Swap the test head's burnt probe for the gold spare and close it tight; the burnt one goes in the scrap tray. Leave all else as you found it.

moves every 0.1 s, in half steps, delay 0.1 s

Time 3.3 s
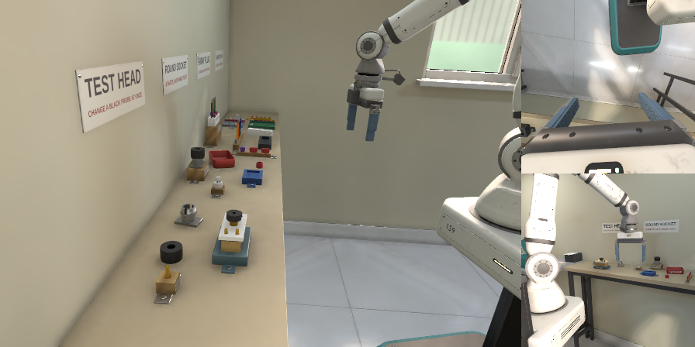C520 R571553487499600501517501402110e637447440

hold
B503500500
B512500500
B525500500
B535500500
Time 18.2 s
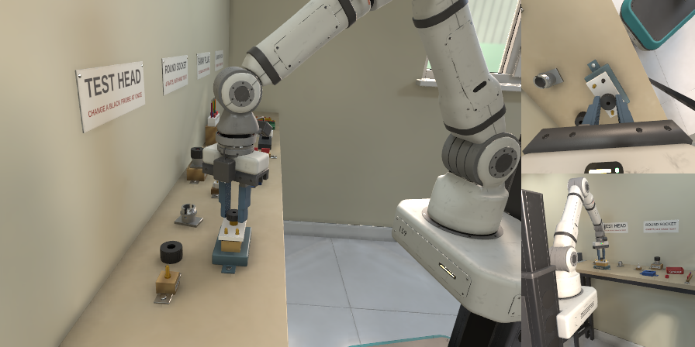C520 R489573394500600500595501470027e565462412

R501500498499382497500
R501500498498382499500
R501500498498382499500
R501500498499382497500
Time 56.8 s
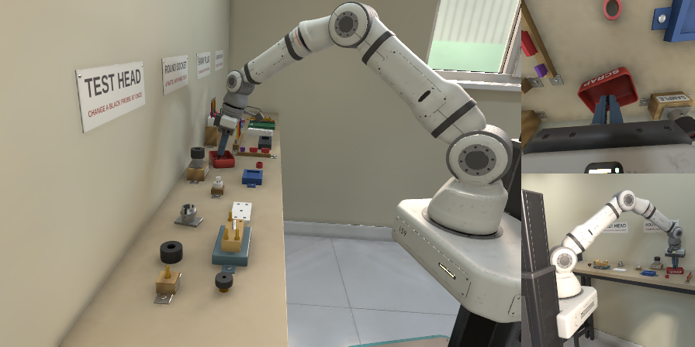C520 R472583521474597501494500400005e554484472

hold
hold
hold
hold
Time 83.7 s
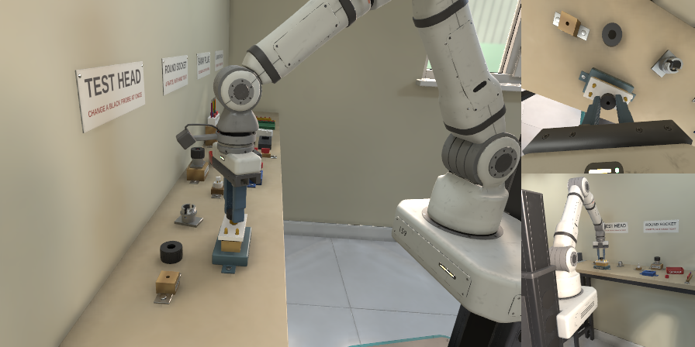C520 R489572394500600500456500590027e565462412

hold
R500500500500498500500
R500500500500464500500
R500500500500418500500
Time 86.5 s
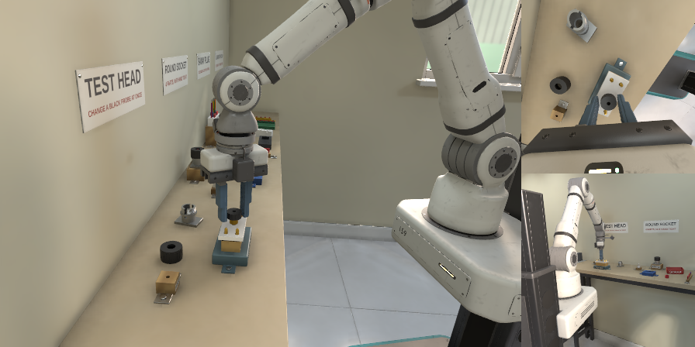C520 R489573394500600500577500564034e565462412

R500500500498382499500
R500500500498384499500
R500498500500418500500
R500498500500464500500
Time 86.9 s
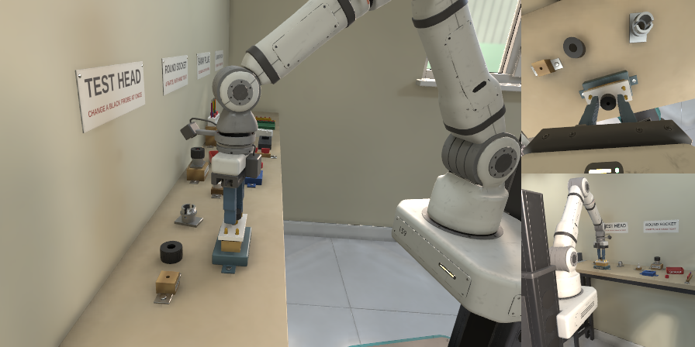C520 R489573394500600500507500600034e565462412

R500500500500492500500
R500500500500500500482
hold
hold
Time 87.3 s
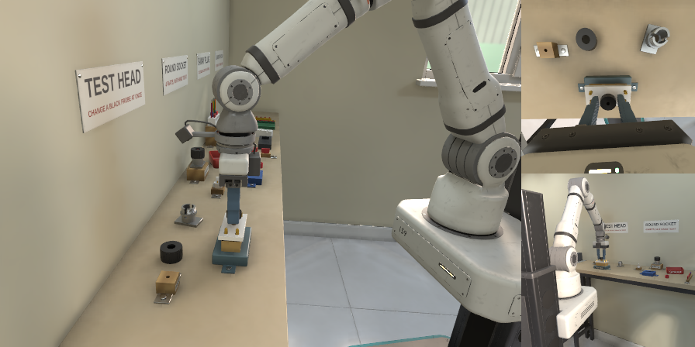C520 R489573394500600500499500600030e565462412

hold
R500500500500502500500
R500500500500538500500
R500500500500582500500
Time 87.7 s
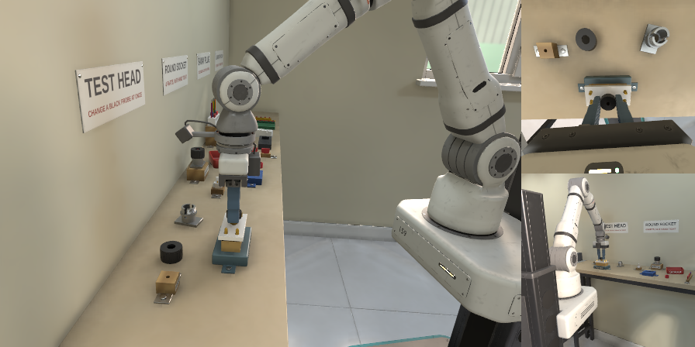C520 R489573394500600500501500600027e565462412

R500500500502610501500
R501500498502618501500
R501500498502618501500
R501500498502618501500
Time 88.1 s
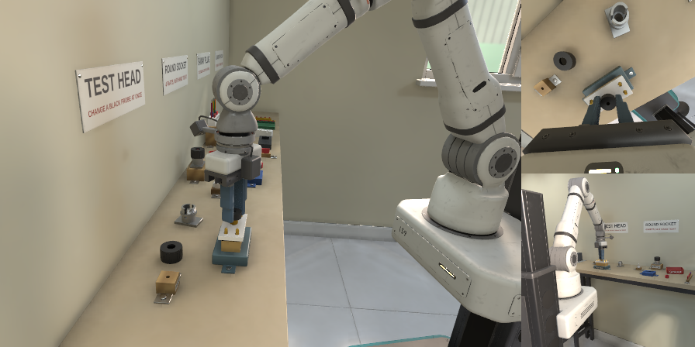C520 R489573394500600500570500571027e565462412

R501500498502618501500
R501500498502618501500
R501500498502618501500
R499500497502618501500
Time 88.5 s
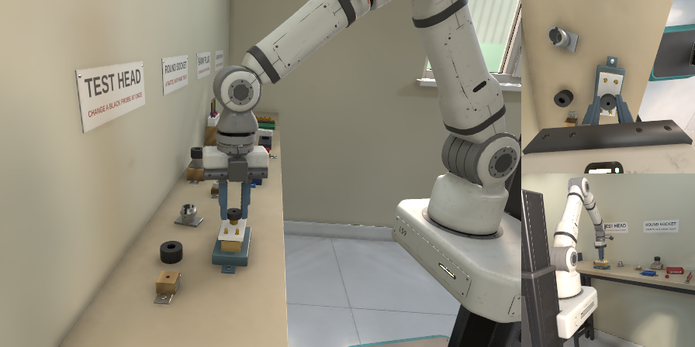C520 R489573394500600500600500497027e565462412

R499500497502618501500
R499500497502618501500
R499500497500620500500
R499500497502620501500
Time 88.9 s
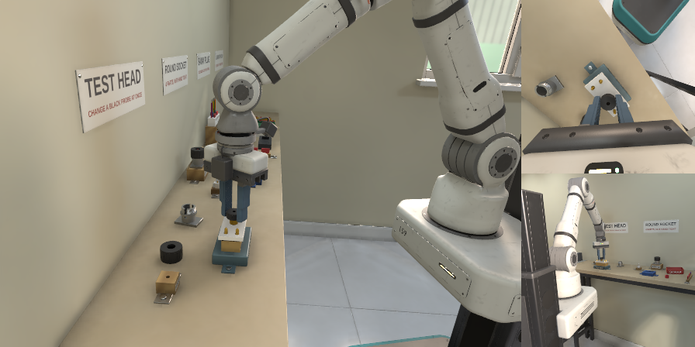C520 R490573394500600500565500424027e565462412

R498500499502618501500
R498500499502618501500
R498500499502618501500
R498500499502618501500
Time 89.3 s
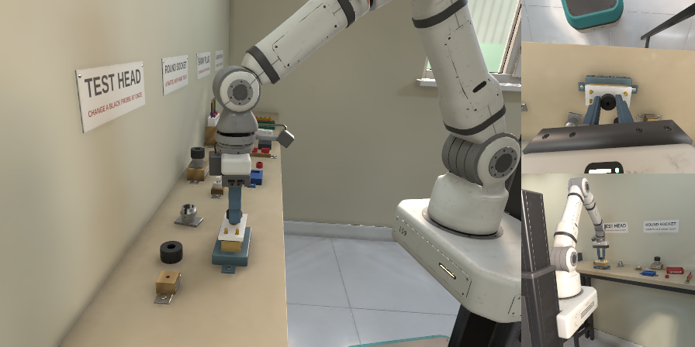C520 R490573394500600499487500401027e565462412

R498500499504618501500
R498500499504620501500
R498500499502618501500
R498500499502618501500
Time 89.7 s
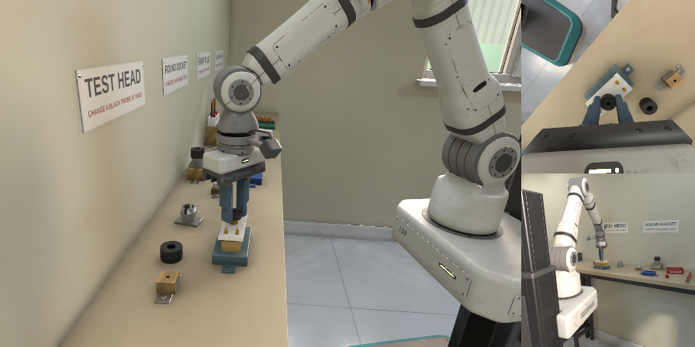C520 R490573394500600500418500443027e565462412

R500500500502618501500
R500500500502620501500
R500500500500618500500
R500500500502618501500
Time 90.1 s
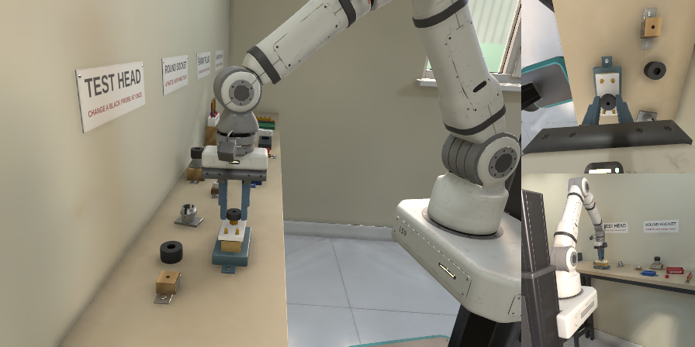C520 R489573394500600500403500523027e565462412

R500500500503618499500
R500500500500616500500
R500500500500582500500
R500500500500538500500
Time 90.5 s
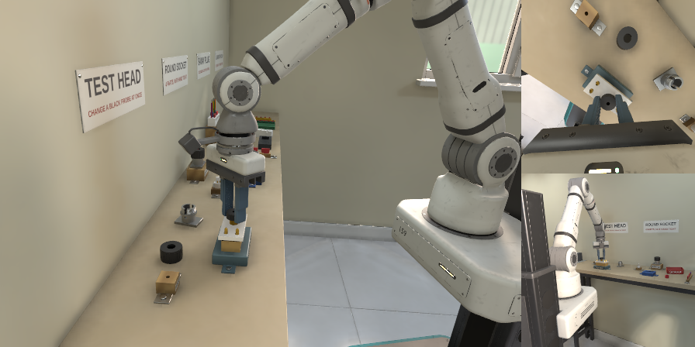C520 R489573394500600500449500586027e565462412

hold
hold
R500500500500500500510
R500500500500500500507
hold
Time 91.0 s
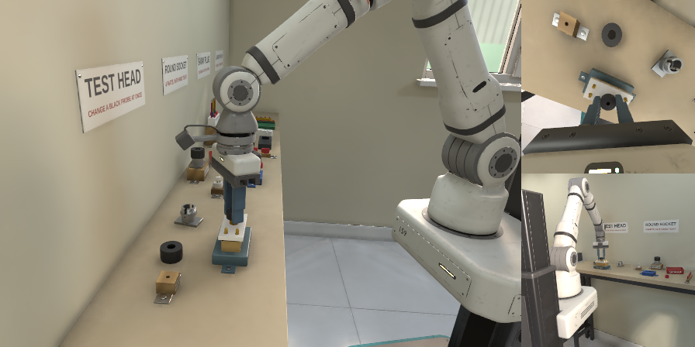C520 R489573394500600500456500590027e565462412

hold
R500498500500496500500
R500498500500462500500
R500500500500418500500
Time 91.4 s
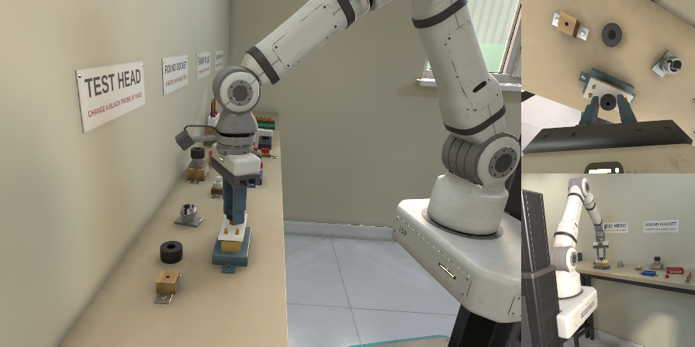C520 R489573394500600500454500589034e565462412

R502500501500390500500
R502500501500382500500
R500498500498382499500
R500500500498382499500
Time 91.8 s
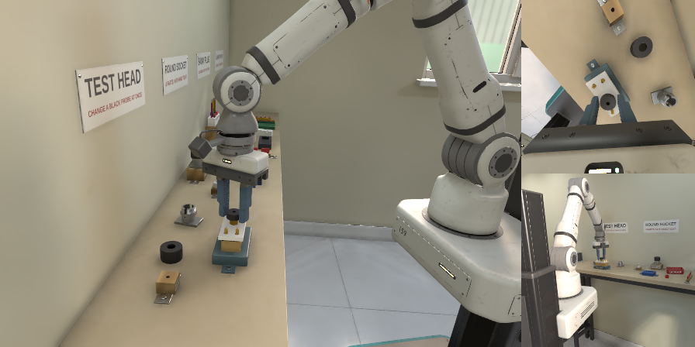C520 R489573394500600500405500532034e565462412

R500500500498382499500
R500500500500382500500
R500498500500382500500
R500500500500380500500
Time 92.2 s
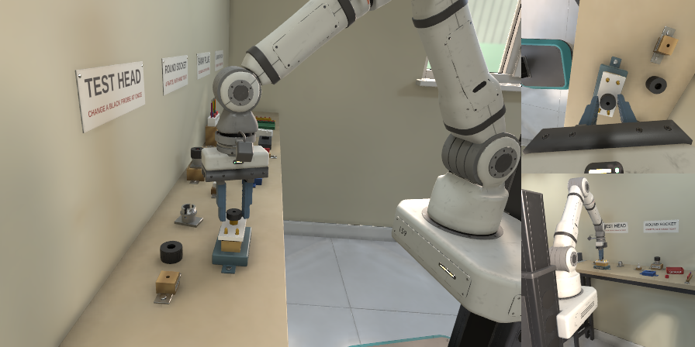C520 R489573394500600500412500452034e565462412

R500500500498380499500
R500500500498382499500
R500500500500382500500
R502500501500382500500
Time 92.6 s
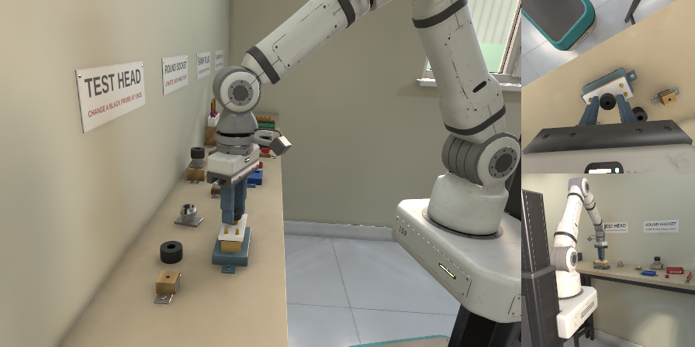C520 R489573394500600500477500403034e565462412

R502498501500382500500
R500498500500382500500
R500500500500382500500
R500500500501382498500
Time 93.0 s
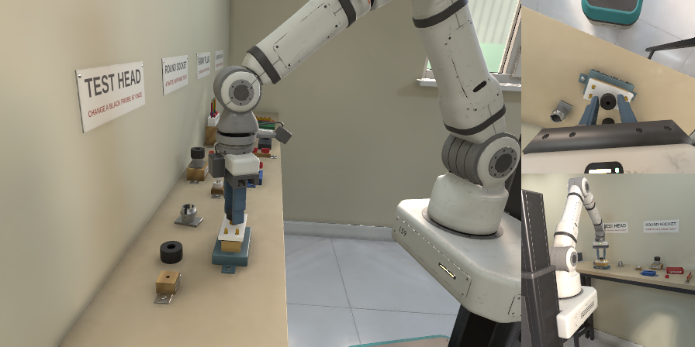C520 R489573394499600500556500417034e565462412

R500500500499382497500
R500500500498380499500
R500500500498380499500
R500498500500382500500
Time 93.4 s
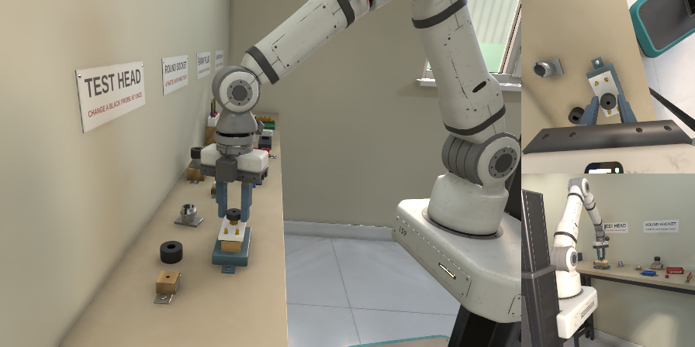C520 R489573394500600500599500487034e565462412

R500498500500382500500
R500500500498382499500
R500500500498382499500
R500500500498382499500
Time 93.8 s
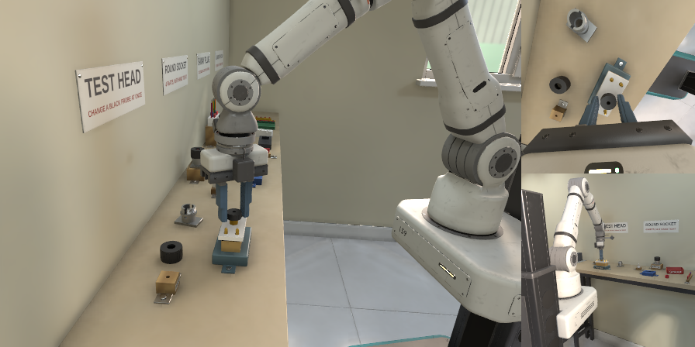C520 R489573394500600500577500564034e564462412

R500500500499382502500
R502500501500384500500
R502500501500418500500
R500500500498464499500
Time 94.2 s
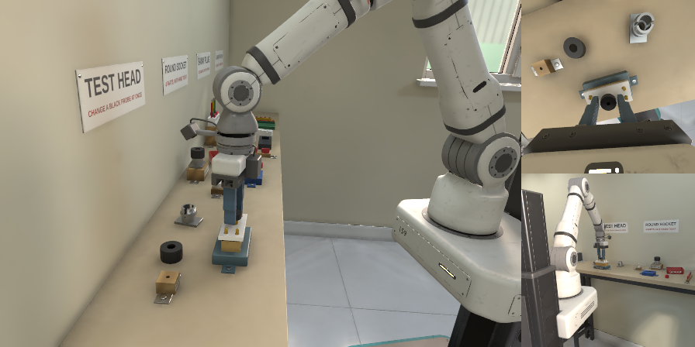C520 R489573394500600501506499600034e565462412

hold
R500498500500500500482
hold
hold
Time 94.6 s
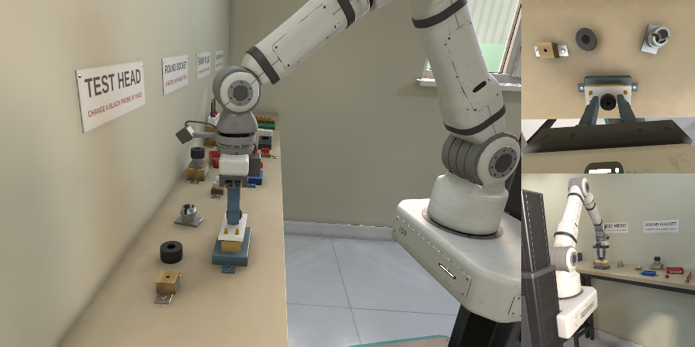C520 R489573394500600500499500600034e565462412

hold
hold
hold
R500500500500504500500
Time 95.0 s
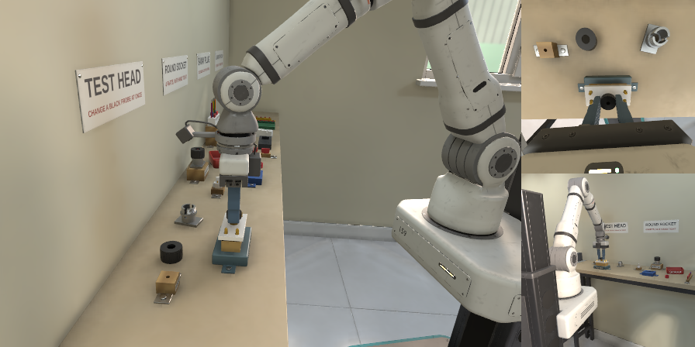C520 R489573394500600500499500600026e565462412

R500500500500538500500
R500500500500582500500
R500500500500610500500
R500500500502616501500
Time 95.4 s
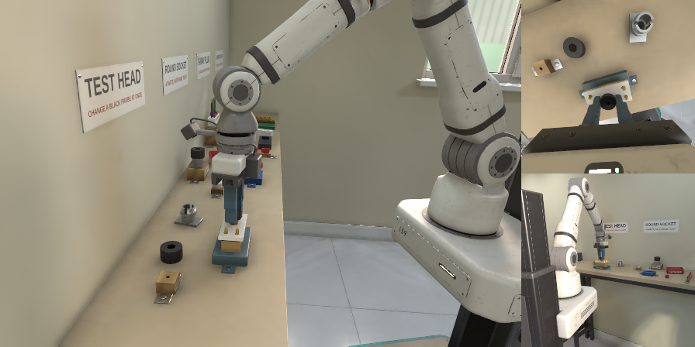C520 R489573394500600500544500590026e565462412

R500500500502618501500
R500500500502618501500
R500500500502620501500
R500500500502618501500
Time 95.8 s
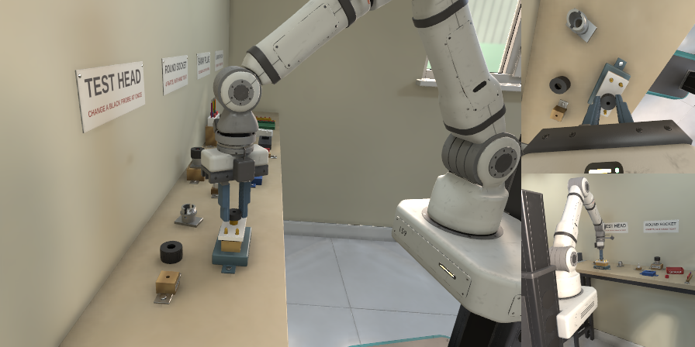C520 R489573394500600500596500527026e565462412

R500500500502618501500
R500500500500618500500
R500500500500620500500
R500500500502620501500
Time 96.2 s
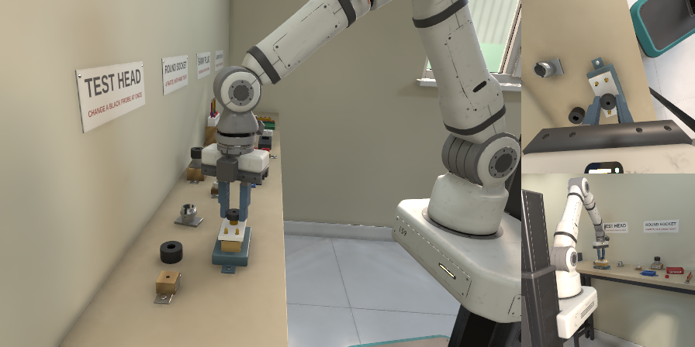C520 R489573394500600500585500447026e565462412

R500500500502618501500
R500500500502618501500
R500500500502618501500
R500500500502618501500
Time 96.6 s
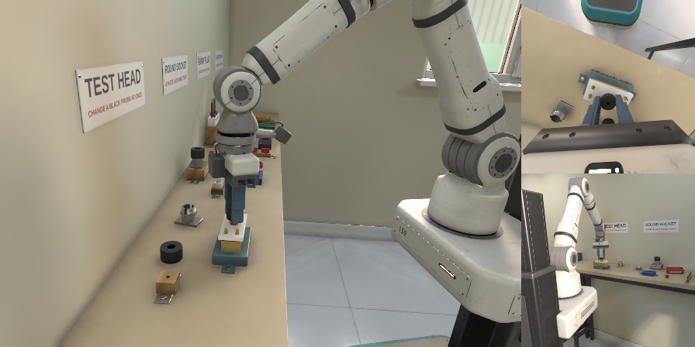C520 R489573394500600500518500402026e565462412

R500500500502618501500
R500500500502618501500
R500500500503618499500
R500500500503620499500
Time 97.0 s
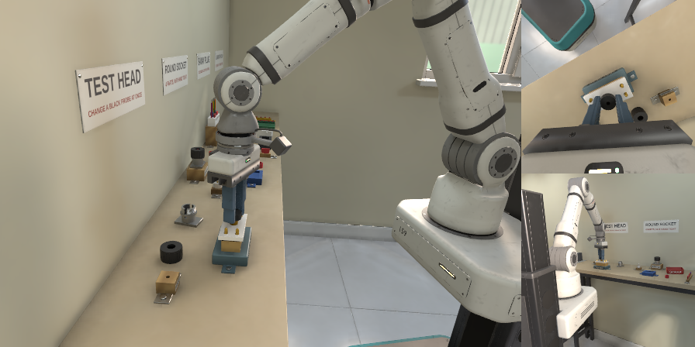C520 R489573394500600499440499420026e565462412

R500500500503620499500
R500500500503618499500
R500500500503618499500
R500500500502618501500
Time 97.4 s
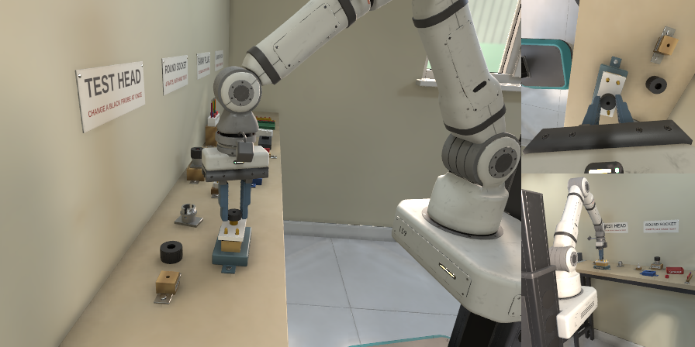C520 R489573394500600500400500492026e565462412

R500500500502618501500
R500500500500618500500
R500500500500620500500
R500500500502616501500
